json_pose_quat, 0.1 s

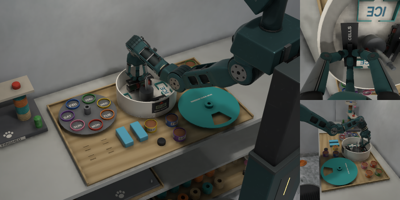R 664 10 88, 0 0 -100, -75 66 0, 11, tips 0 -14 152, 12 7 151, -11 6 151. Base. Camera -566 960 1333, 57 -48 -67, -64 -77 0
{"arm": {"position": [0.664, 0.010, 0.088], "rotation": [0.002, 0.410, -0.912, 0.002], "gripper": 0.011, "thumb": [0.000, -0.014, 0.152], "index": [0.012, 0.007, 0.151], "middle": [-0.011, 0.006, 0.151]}, "base": [0.000, 0.000, 0.000]}

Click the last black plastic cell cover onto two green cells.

{"arm": {"position": [0.663, 0.012, 0.085], "rotation": [0.002, 0.404, -0.915, 0.007], "gripper": 0.000, "thumb": [0.000, -0.009, 0.149], "index": [0.006, 0.002, 0.148], "middle": [-0.007, 0.005, 0.150]}}
